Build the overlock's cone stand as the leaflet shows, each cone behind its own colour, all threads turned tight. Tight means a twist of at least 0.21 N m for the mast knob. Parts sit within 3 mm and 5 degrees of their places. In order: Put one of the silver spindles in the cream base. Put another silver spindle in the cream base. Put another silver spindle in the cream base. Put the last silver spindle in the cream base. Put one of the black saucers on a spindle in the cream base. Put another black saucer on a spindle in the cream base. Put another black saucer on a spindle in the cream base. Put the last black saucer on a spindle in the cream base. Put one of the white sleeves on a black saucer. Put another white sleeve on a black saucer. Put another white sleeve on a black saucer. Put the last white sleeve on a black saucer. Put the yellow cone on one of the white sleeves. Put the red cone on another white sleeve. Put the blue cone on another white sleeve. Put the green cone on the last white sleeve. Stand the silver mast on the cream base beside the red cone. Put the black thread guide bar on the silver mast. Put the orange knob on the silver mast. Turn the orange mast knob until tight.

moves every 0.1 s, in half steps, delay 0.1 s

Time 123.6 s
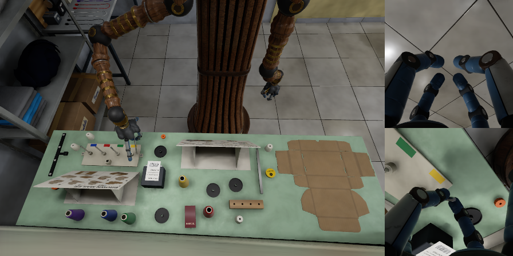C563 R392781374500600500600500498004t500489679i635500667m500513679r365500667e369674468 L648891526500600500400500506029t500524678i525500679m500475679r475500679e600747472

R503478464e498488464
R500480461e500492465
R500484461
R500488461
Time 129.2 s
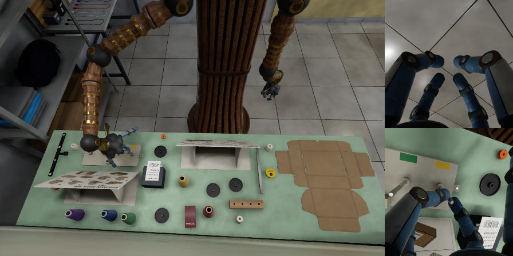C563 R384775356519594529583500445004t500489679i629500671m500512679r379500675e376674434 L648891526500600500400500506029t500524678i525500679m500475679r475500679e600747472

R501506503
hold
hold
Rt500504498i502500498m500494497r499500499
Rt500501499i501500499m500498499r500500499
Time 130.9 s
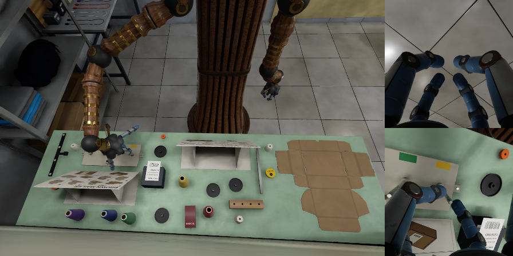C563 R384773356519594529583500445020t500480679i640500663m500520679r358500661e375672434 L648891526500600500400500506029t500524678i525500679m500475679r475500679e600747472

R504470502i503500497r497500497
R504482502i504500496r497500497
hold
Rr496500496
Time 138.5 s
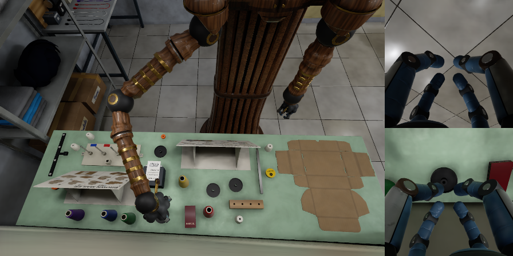C563 R441779271500600501568500426032t500474679i525500678m500526679r474500679e414677366 L675891478500600500400500505029t500524678i525500679m500475679r475500679e627747424

R491580491e530534482
R491568491
R492556494
R496548494
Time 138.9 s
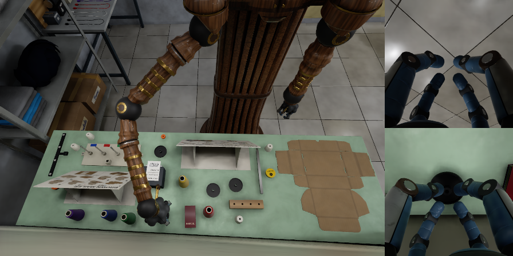C563 R439794269501600501567500426032t500474679i525500678m500526679r474500679e419683364 L675891478500600500400500505029t500524678i525500679m500475679r475500679e628746424

R498538495
R500530496
R499514497
R502504501
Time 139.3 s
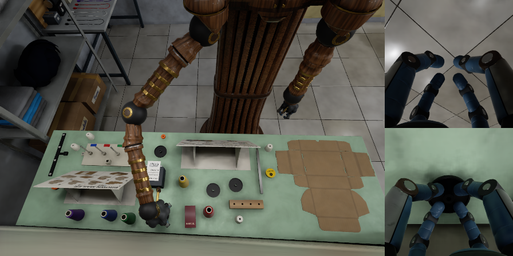C563 R438802268500600500567500426031t500475678i525500678m500525678r476500678e424688361 L675891478500600500400500505029t500524678i525500679m500475679r475500679e628746424

Rr498500501
hold
Rt500501501i498500501m500499501r501500501
Rt500507501i493500501m500493501r507500501
Rt500511500i489500500m500489500r510500500
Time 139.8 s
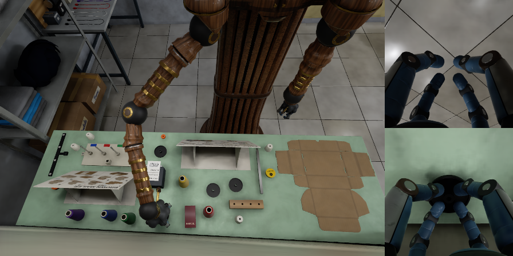C563 R438802268500600500567500426028t500477679i523500679m500524679r477500679e424688361 L675891478500600500400500505029t500524678i525500679m500475679r475500679e628746424

Rt500509495i487500493m500486493r514500493
Rt500518489i474500484m500474484r526500484
Rt500523484i466499475m500468476r533500475
R503498503i468500478m499470479r531500478
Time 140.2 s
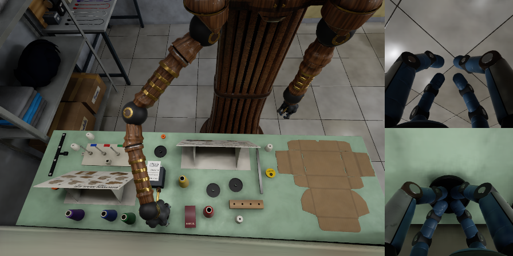C563 R438802268500600500567500426013t500484677i517500677m500516677r484500677e424688361 L675891478500600500400500505029t500524678i525500679m500475679r475500679e628747424

R504476506t500521487e487486505
R506448511i470498479m501470479e474472510
R506420516m503470479r531501478e463462519
R511402520e460456522
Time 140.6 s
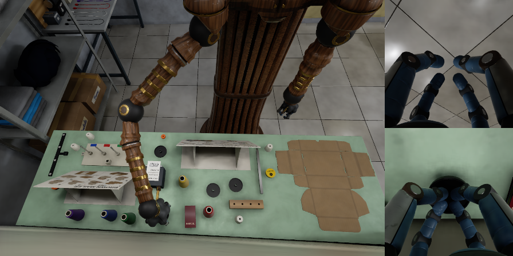C563 R439793270500600500567500426012t500485677i515502676m498516677r484499677e418683364 L675891478500600500400500505029t500524678i525500679m500475679r475500679e628746424

R511398520e461450520
R510406517
R510428513i470496479r531502478
R506448511
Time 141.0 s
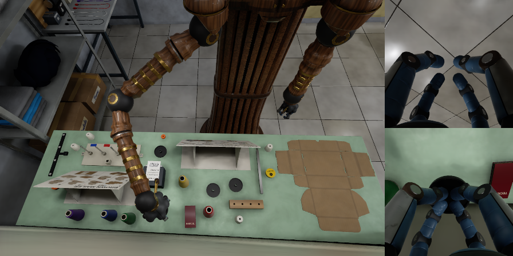C563 R441775273500600499567500426012t500484677i516502677m499516677r484499677e412675368 L675891478500600500400500505029t500524678i525500679m500475679r475500679e628747424

R496462524
R483468543
R472462564e463478558
R463454578e457470573
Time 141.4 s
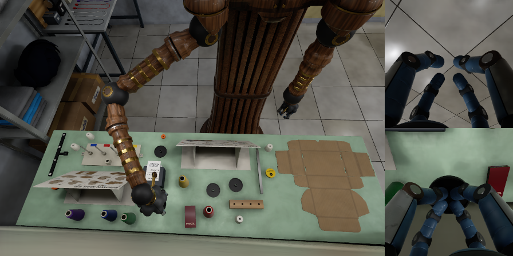C563 R438766282500600500567500426012t500484677i516501677m499516677r484499677e405670378 L675891477500600500400500505029t500524678i525500679m500475679r475500679e628746424

R456448581i470496480m504471480r531503479e458468580
R449448580e463466580
R441448574
R436450570i469496478m502471480r530501479
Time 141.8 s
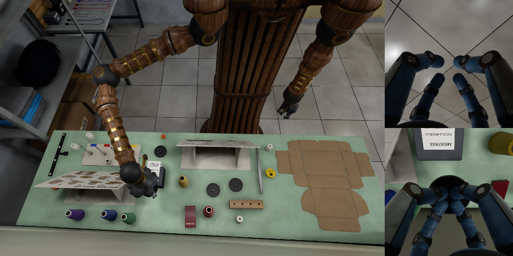C563 R428756297500600499567500426012t500484677i517500677m501516677r485500677e397664392 L675891478500600500400500505029t500524678i525500679m500475679r475500679e628746424

R429452563
R422458557i468498477m499471480r529500480
R412470551e487470560
R406480544e491474551
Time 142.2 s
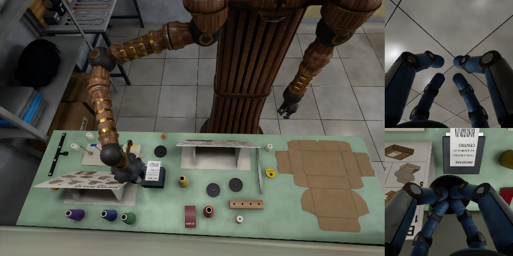C563 R408746312500600499567500426012t500484677i517499678m502516677r485501677e392656413 L675891478500600500400500505029t500524678i525500679m500475679r475500679e627747424

R400488533e495484537
R400496524e498492525
R403502516e500498511
R409504508e500498500
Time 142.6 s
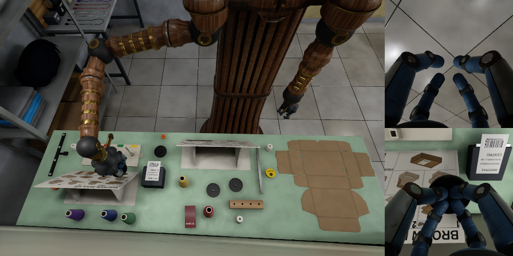C563 R388745317501600500567500426012t500484677i517499678m501516677r485500677e391654419 L675891478500600500400500505029t500524678i525500679m500475679r475500679e627747424

R433506503
R458504501i468499477r529499480
R482500501
R497498503
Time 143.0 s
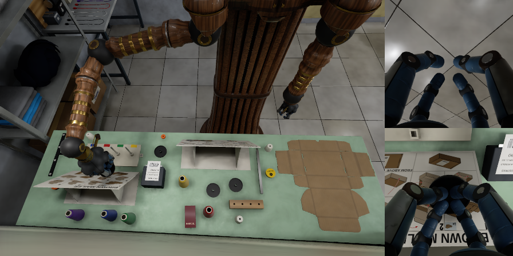C563 R374747318501600500567500426012t500484677i517499678m501516677r485500677e391654418 L675891478500600500400500505029t500524678i525500679m500475679r475500679e628747424

hold
hold
R504498502
hold
R504498500
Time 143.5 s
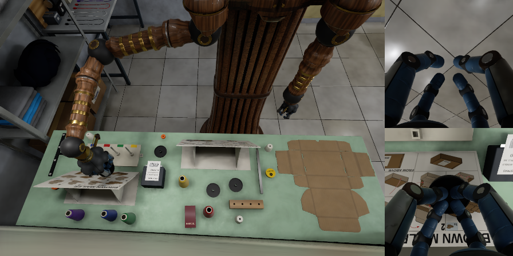C563 R374747318500600500567500426012t500484677i517499677m501516677r485500677e391654418 L675891478500600500400500505029t500524678i525500679m500475679r475500679e628747424

hold
hold
hold
B499498500
Ri467499476m500472481r529498480 B495491500
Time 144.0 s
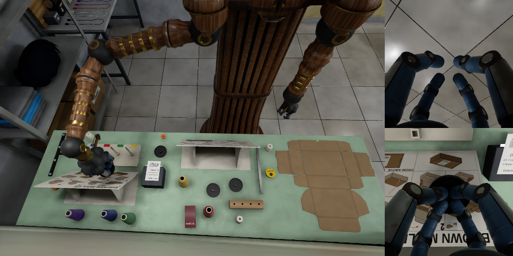C563 R375747317500600500567500426012t500484677i517499677m501516677r485500677e391654418 L675891478500600500400500505029t500524678i525500679m500475679r475500679e628747424

B490480500
R498500505 B485470500
B481461500
B478454500
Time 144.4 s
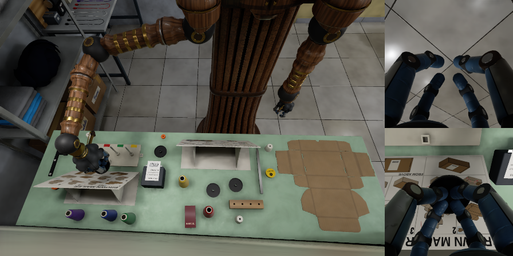C563 R363747324500600500567500426012t500484677i516500677m500516677r485499677e379654425 L663891484500600500400500505029t500524678i525500679m500475679r475500679e616747430

B475450500
B474447500
B474446500
B474448500
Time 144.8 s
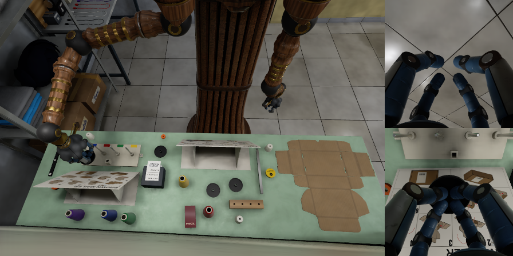C563 R343747335500600500567500426012t500484677i516500677m500516677r485499677e362654434 L643891495500600500400500505029t500524678i525500679m500475679r475500679e599747440

B475451500
B478456499
B482463499
B486472500
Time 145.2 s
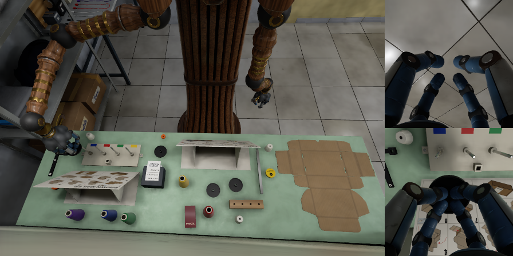C563 R322747348500600500567500426012t500484677i516500677m500516677r485499677e341654446 L623891507500600500400500506029t500524678i525500679m500475679r475500679e577747452

B491481500
B496491500
Ri467497476r529500480
hold
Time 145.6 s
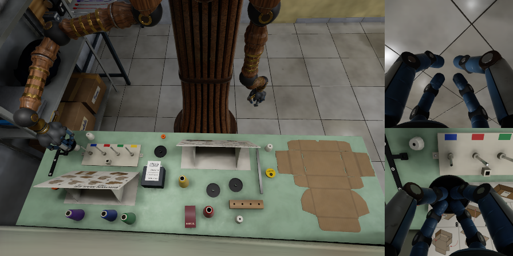C563 R316747351500600500567500426012t500484677i516500677m500516677r485499677e332654451 L616891511500600500400500505029t500524678i525500679m500475679r475500679e569747457

hold
hold
hold
hold
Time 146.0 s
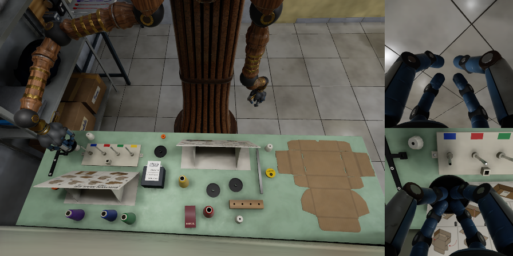C563 R316747351500600500567500426012t500484677i516500677m500516676r485499677e332654451 L616891510500600500400500505029t500524678i525500679m500475679r475500679e569747457

hold
hold
R506514511t501521486m501473482r529499480
R506534522
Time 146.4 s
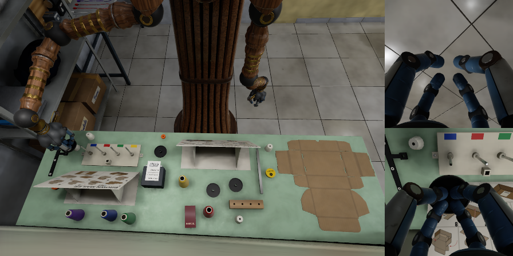C563 R316748351500600500567500426012t500484677i516500677m500516677r485499677e332655452 L616891510500600500400500506029t500524678i525500679m500475679r475500679e569747457

R506550531
R507554534
R509552530e506522522
R508542521
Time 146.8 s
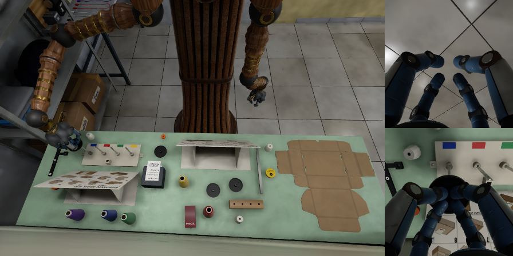C563 R317760358500600500567500426012t500484677i516500677m501516677r485499677e334661457 L616891511500600500400500505029t500524678i525500679m500475679r475500679e569747457

R506532511
R504524506
R501512503
R501502503
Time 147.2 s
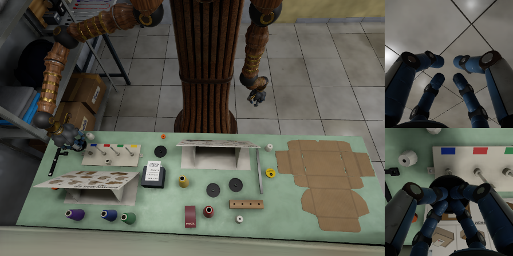C563 R318766359500600500567500426012t500484677i516500677m501516677r485499677e334665457 L616891511500600500400500505029t500524678i525500679m500475679r475500679e569747457

Rt501521486i466497475
hold
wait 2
R499496502
hold
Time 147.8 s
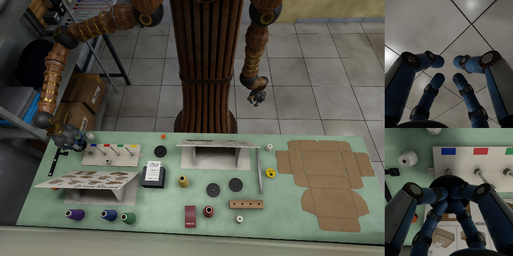C563 R317766359500600500567500426012t500484677i516499677m501516677r485499677e334664457 L616891511500600500400500505029t500524678i525500679m500475679r475500679e569747457

hold
hold
R504510502
R504524502
R504538502
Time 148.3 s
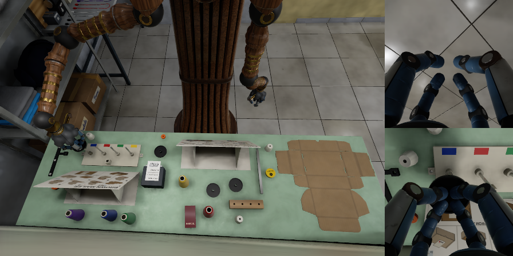C563 R317767360500600500567500426012t500484677i516499677m501516677r485499677e335665457 L616891511500600500400500505029t500524678i525500679m500475679r475500679e569747457

R501548503
R501560503e510530487
R502566501e512532483
R502562501t501522486i466497474m501474483e513534486
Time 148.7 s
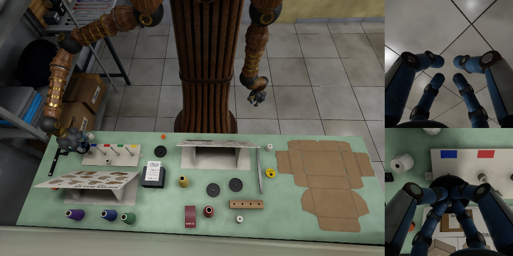C563 R317781360500600500567500426012t500484677i516499677m501516677r485499677e337673454 L616891511500600500400500505029t500524678i525500679m500475679r475500679e569746457

R504556502e512532488
R502542501
R502530501
R503514503
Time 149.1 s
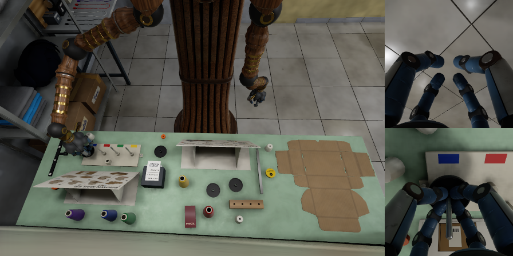C563 R317792359500600500567500426012t500484677i516500677m500516677r485499677e340679451 L616891510500600500400500506029t500524678i525500679m500475679r475500679e569747457

hold
hold
hold
Rt501517490i473498482m501480488r522499486
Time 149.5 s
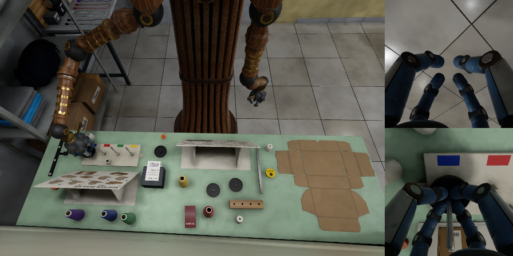C563 R317794360500600500567500426012t500484677i516500677m500516677r485499677e340679451 L616891511500600500400500505029t500524678i525500679m500475679r475500679e569747457

Rt500506497i490499495m500493497r508500496
Rt500499500i501500500m500501500r499500500
Rt500499500i501500500
R502498501t500498499i501500499m500501499r499500499
Rt500498499i502500499m500502499r498500499
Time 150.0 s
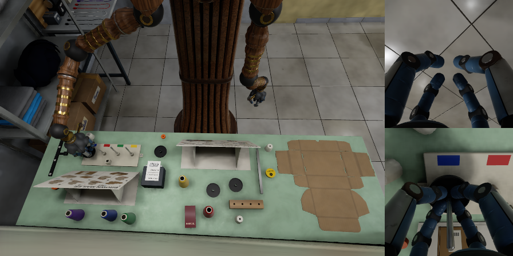C563 R317794360500600500567500426016t500482678i518500678m500518678r483499678e340679451 L616891511500600500400500505029t500524678i525500679m500475679r475500679e569747457

Rt500497499i502500499m500503499r498500499
Rt500498500i502499500r498500500
Rm500502501r497500501
Rt500498501i503500501m500502501r496500501
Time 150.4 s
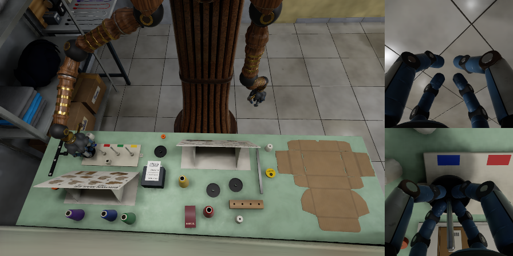C563 R317794360500600500567500426022t500479677i520499677m500520676r480499677e340679451 L616891511500600500400500505029t500524678i525500679m500475679r475500679e569747457

R502494501m500503502r496500502
R502474501t500498501i503501501
R501448503t500498501r498501501
R501422503i501500501
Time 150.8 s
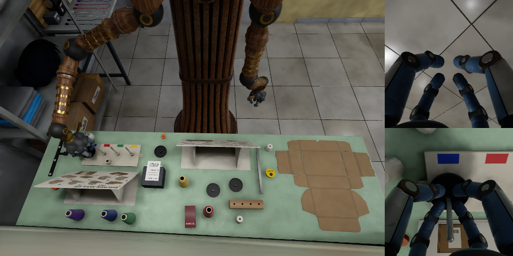C563 R317788359500600500567500426027t500477678i523500678m500523678r477499679e339677453 L616891510500600500400500506029t500524678i525500679m500475679r475500679e569747457

R501404503i501500501m500501501e480446520
R504394502e479440517
R512396499e483444514
R537410490e488454508
